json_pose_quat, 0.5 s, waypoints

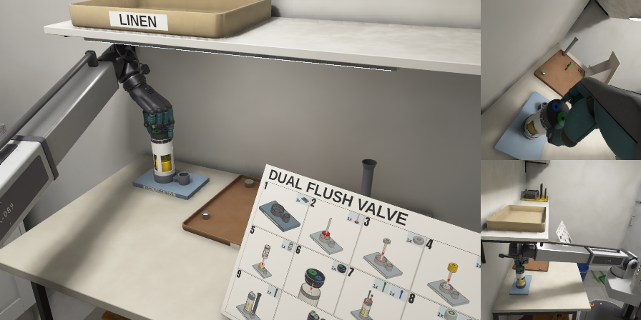R 712 396 165, 1 0 -100, 34 -94 0, 30, tips 15 12 122, 15 81 123, 7 32 70, -8 29 65, -16 31 57. Base. Camera 119 -657 661, 57 69 -44, 76 -65 -1
{"arm": {"position": [0.712, 0.396, 0.165], "rotation": [0.001, 0.985, 0.171, 0.003], "gripper": 0.030, "thumb": [0.015, 0.012, 0.122], "index": [0.015, 0.081, 0.123], "middle": [0.007, 0.032, 0.070], "ring": [-0.008, 0.029, 0.065], "little": [-0.016, 0.031, 0.057]}, "base": [0.000, 0.000, 0.000]}

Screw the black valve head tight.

{"arm": {"position": [0.712, 0.396, 0.166], "rotation": [0.001, 0.957, 0.290, 0.003], "gripper": 0.032, "thumb": [0.014, 0.010, 0.122], "index": [0.016, 0.083, 0.123], "ring": [-0.008, 0.030, 0.065], "little": [-0.016, 0.031, 0.058]}}
